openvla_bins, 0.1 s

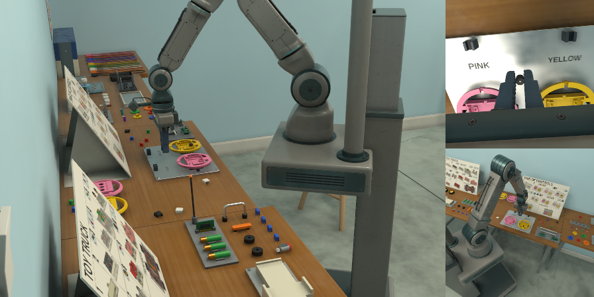R -179 -2 1710, 3 93 36, -28 -34 90, 11. Base. Camera 674, -3 -93 -37

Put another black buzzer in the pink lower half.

142 127 123 128 128 128 2 128 128 128
